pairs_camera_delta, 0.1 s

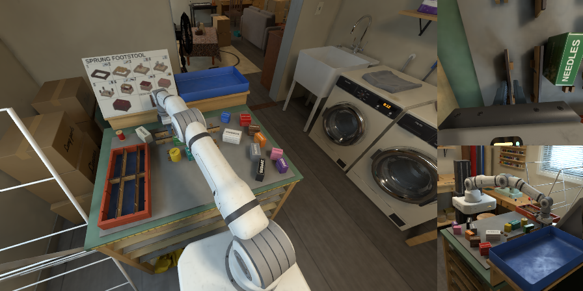R -283 -87 1000, -1 67 74, 31 70 -64, 14. Base. Camera 715, 0 -68 -73

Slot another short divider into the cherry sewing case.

position x=+0 y=-1 z=+0 grip=-14 | base forward=+0 left=+0 turn_left=+0.0
